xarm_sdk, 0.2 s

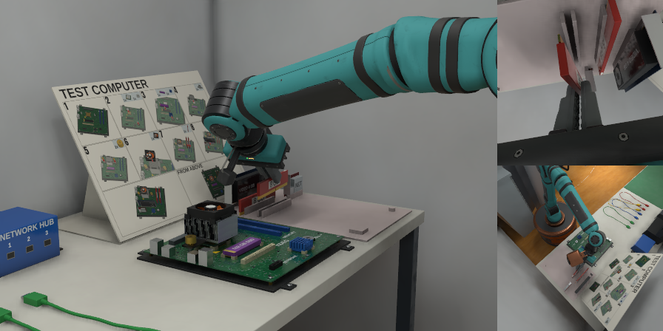R 883 75 75, 43 -61 -67, 81 58 -1, 5. Camera -272 720 388, 87 -45 -22, -46 -89 -1
arm.set_servo_cartesian([883.0, 75.2, 74.6, -179.5, 47.9, 125.8])
arm.set_gripper_position(37)

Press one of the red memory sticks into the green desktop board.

arm.set_servo_cartesian([871.4, 87.8, 83.4, -180.0, 48.2, 135.9])
arm.set_gripper_position(2)
